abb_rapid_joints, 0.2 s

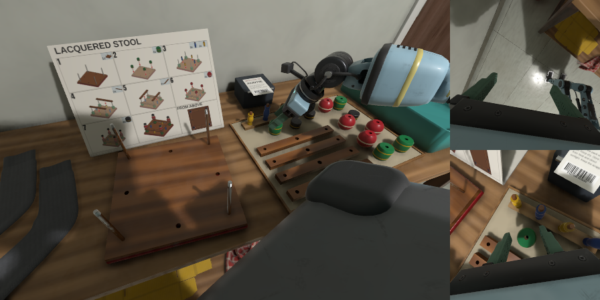R joints 118 92 -97 106 -85 52 -14, 486 -493 62, 45 22 -87, 43 -90 0, 58. L joints -15 72 69 118 89 -116 12, 303 548 156, 0 0 -100, 0 -100 0, 110. Torso joints 362. Base. Head -39 47. Camera 192 -50 463, 53 -43 -73, -63 -78 0
T_ROB_R: MoveAbsJ [118.2,91.8,-96.7,106.2,-85.3,52.3,-13.9], vmax, fine, tool0;
T_ROB_R: g_MoveTo 57.9;
T_ROB_L: MoveAbsJ [-15.0,72.1,69.3,117.9,89.0,-115.6,12.3], vmax, fine, tool0;
T_ROB_L: g_MoveTo 110.0;
Set_torso [361.7];
Set_base [0.0,0.0,0.0];
Set_head [-38.9,46.9];

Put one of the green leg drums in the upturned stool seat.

T_ROB_R: MoveAbsJ [115.8,91.2,-98.0,105.6,-86.0,48.7,-14.3], vmax, fine, tool0;
Set_base [-0.1,-0.1,0.0];
